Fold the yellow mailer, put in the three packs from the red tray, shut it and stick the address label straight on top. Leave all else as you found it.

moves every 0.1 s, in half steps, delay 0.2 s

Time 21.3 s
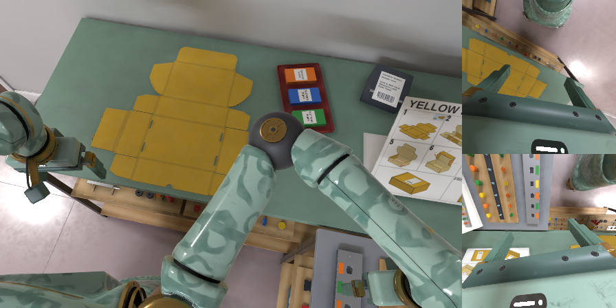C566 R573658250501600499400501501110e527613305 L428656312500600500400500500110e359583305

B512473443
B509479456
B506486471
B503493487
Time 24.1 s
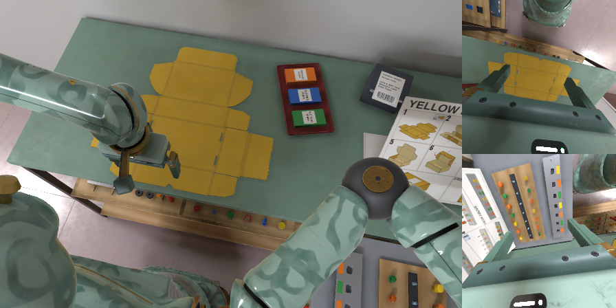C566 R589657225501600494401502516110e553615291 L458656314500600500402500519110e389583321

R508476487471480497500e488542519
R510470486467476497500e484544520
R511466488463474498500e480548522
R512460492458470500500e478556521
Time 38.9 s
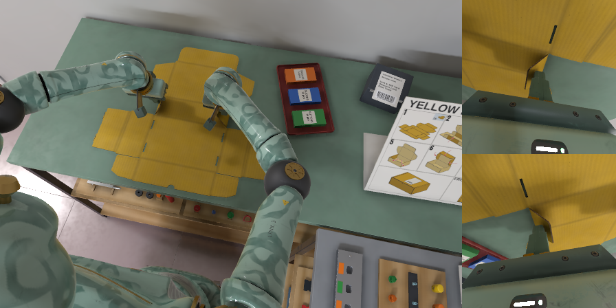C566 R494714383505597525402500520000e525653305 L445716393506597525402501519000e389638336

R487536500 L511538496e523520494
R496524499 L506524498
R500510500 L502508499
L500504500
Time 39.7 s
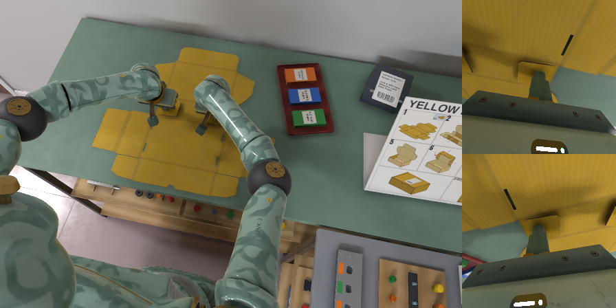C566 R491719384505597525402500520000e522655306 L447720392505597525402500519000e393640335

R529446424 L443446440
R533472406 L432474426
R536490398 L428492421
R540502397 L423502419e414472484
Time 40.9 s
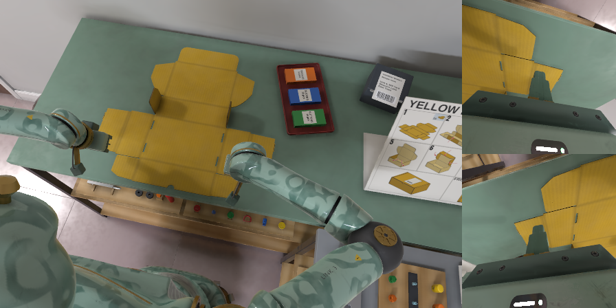C566 R513714329505596526402500520000e567650271 L407715349505596526402500520000e341627326

R499508490
hold
hold
hold
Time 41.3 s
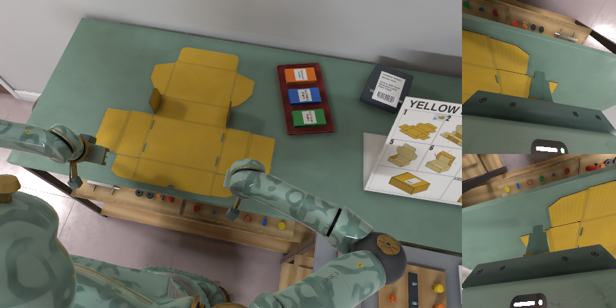C566 R512717325505597526402500520000e568651269 L406719346505597525402500520000e340630325

L500500500
L500502500
R499500498 L498502501
hold
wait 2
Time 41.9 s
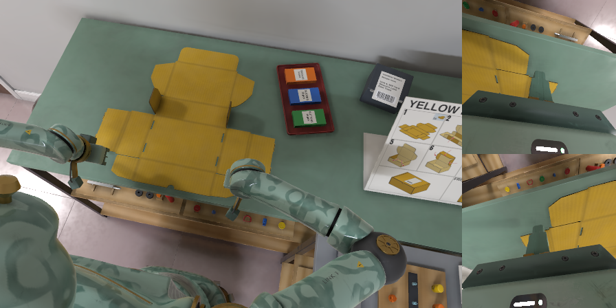C566 R512718325505597526402500520000e568651269 L406719346505597525402500520000e340631325

R497516499499500492500 L503516497503500508500
R494534500497500486500 L505532496503500514500
R492534501497500491500 L507532495
R491522499 L509522497
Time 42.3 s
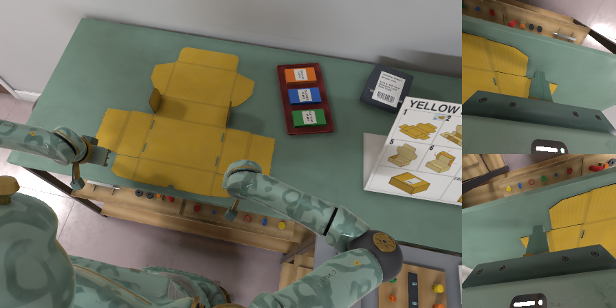C566 R511721325510596525402505520000e565654272 L406723346500596526402494520000e344632327

R477510500 L521510493
R468502505 L533504493500500500500
R479500505 L528504496
R492500503
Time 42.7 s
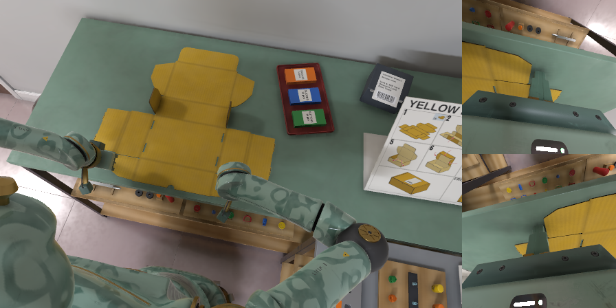C566 R507724325512596524402507519000e562656275 L409725345498596527402492519000e349634329

hold
hold
R502500499 L506504500
R508500499 L500504500
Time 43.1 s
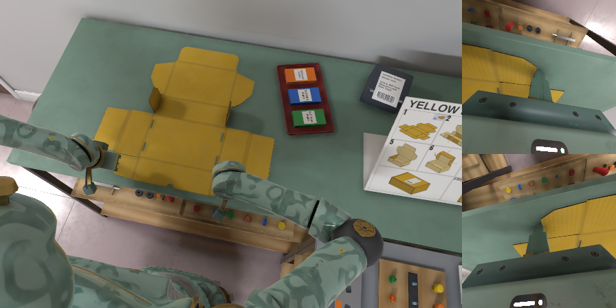C566 R507724325513596524402508520000e561657276 L410725345496596527402491519000e350634330

R508502499 L498504501
R504504499 L500502500
R496504499 L506502500
R488504502 L514502497
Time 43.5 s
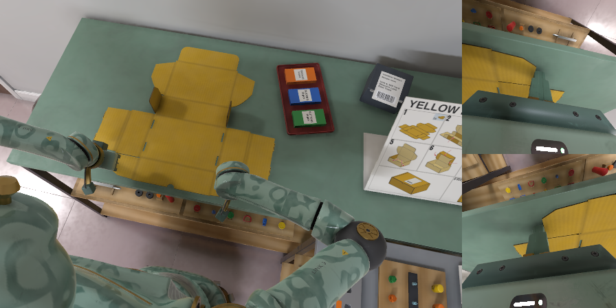C566 R508724325512596524402507520000e562656275 L410725345498596527402493520000e349634329

R486504503 L515502499
hold
hold
R494502500 L508500499
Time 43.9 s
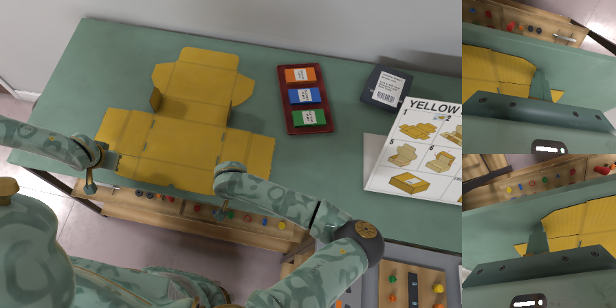C566 R508724325514596524402509520000e561657276 L410725345497596527402491519000e350634330

R498500501 L504498501
R498492501 L504492499
R497484499 L504484499
R496476499 L504476499
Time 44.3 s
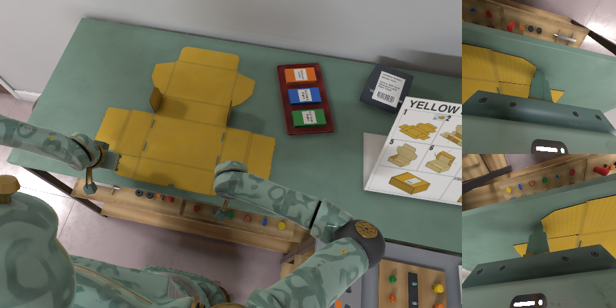C566 R508724326513596524402508520000e562656275 L410725345498596527402492519000e350634330

R492472501 L506470498
R488468502 L509466497
R486466503 L512466498
R489474500 L510476499
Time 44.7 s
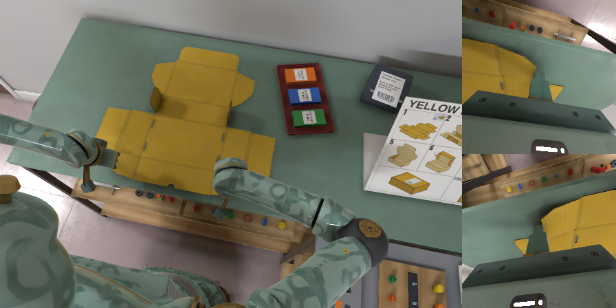C566 R507718326512596524402508520000e562654276 L411719345498596527402493519000e349631330

R496488499
R509516497 L490516501
R521540495 L478540504e490520495
R518546496 L482544502
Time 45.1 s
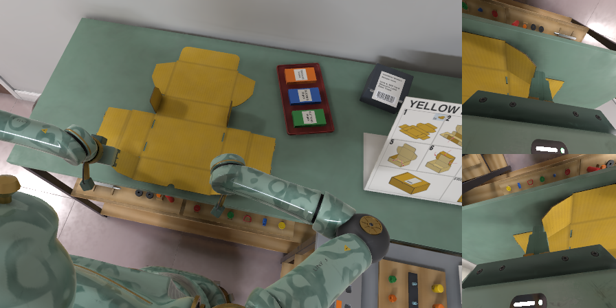C566 R506717326512596524402507520000e563653277 L412717345498596527402493519000e349630330

R506536498 L496534499
R494520500 L506520498
R488504502 L509506497
R489494504503500509500e505492496 L512494498499500490500
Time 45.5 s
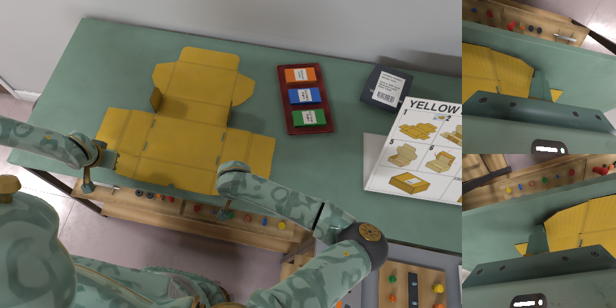C566 R508724325512596524402507520000e563656274 L410725345498596526402493520000e349634329

R491486503505500521500 L512486498496500478500
R490480501507500525500 L510480499495500474500
R487476500507500525500 L511478496495500474500
R482470502505500528500 L518472496495500472500
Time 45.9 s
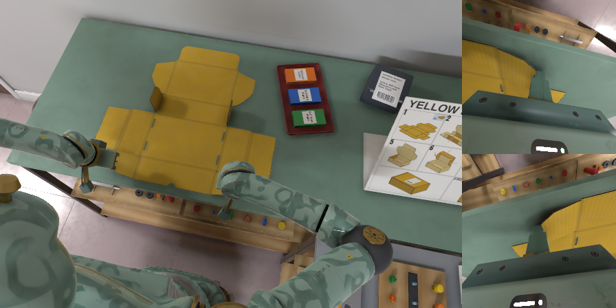C566 R507723326503596526402497520000e564655273 L411723345508597525402503519000e346634328

R474464505505500528500 L525464493495500472500
R464464506504500518500 L537462491498500482500
R452468508 L549466489
R441476512497500492500 L559474488501500508500
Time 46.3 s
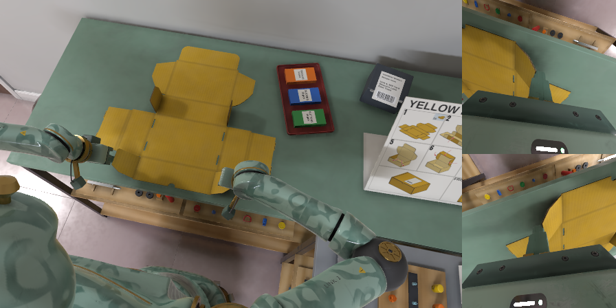C566 R503716326485594530404479519000e568653266 L415717344525594521404522519000e337634323

R434484512495500480500 L563484486503500520500
R436500510492500471500 L561500487506500530500e625474554
R444516509493500468500 L555514489507500532500
R456530507497500480500 L544530491505500520500
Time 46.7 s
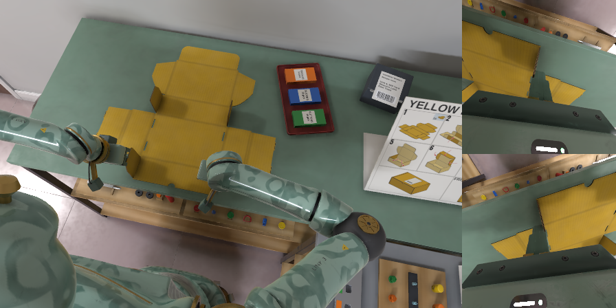C566 R490712329493596528403487519000e561653278 L428713341517596523403513519000e349631330

R467540503 L532540493
R477542502499500498500 L520540495
R487536500 L511536496500500500500
R496524499 L506524498
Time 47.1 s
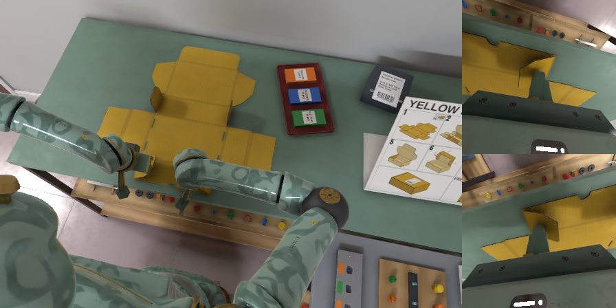C566 R481720331506596526402500520000e546657292 L437721340505597525402500519000e371633336

R500510500 L502510499
R500506500 L499506498
R502500499 L498498501
R508462499 L491460503
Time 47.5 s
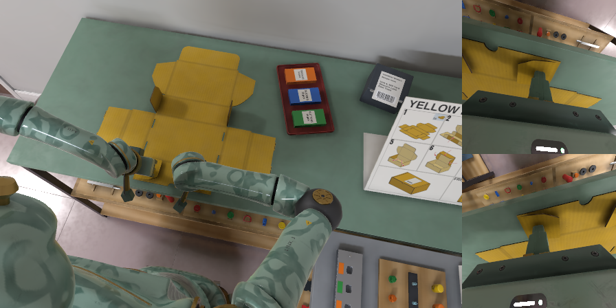C566 R480722331506596526402500520000e545659292 L438723340505596526402500519000e373635336

R521420505 L483420512
R540422528 L476424540
R559448553 L468450571
R575476563 L454476586
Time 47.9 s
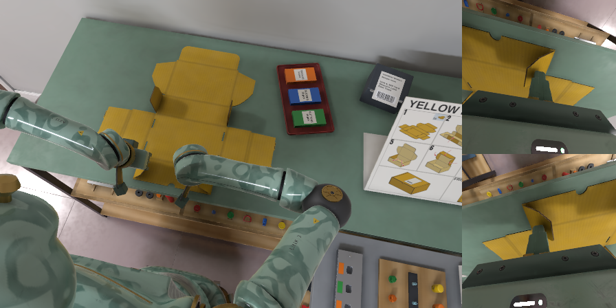C566 R485710333506596526402501520000e549651292 L434711344505596526402500519000e367626335

R588492556501500502500 L439492585
R599502535 L422502568
R607506515 L411506555
R611506508 L405508550
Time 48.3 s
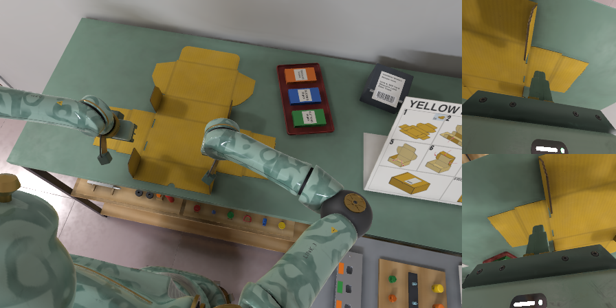C566 R504708345505597525402500520000e557649285 L421709361505597525402500519000e354626332

R606508507502500499500 L406508548
R606512507 L404510546e444506469
R598514506501500497500 L413516541e457506473
R571530503 L437532531
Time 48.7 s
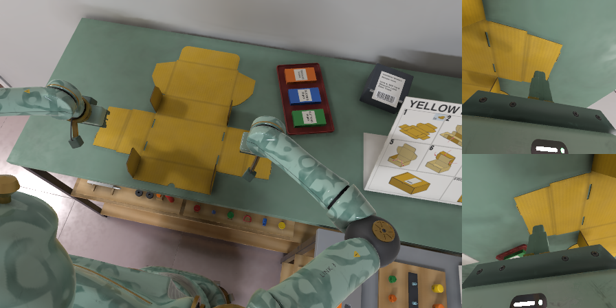C566 R527710347505597525402500519000e566648273 L400711372505597525402500519000e340628325

R540544501 L464544517
R519532500 L484530508
R506510500
hold
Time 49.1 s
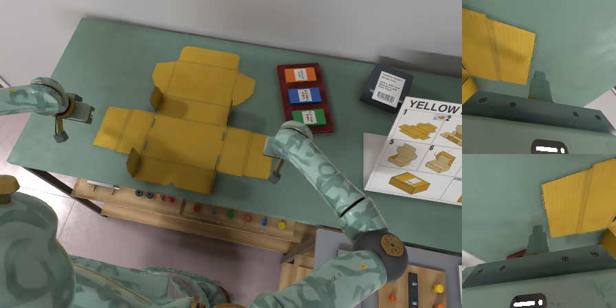C566 R538717347505597525402500519000e568650269 L390718377505597525402500519000e337632323

hold
hold
hold
L501500497
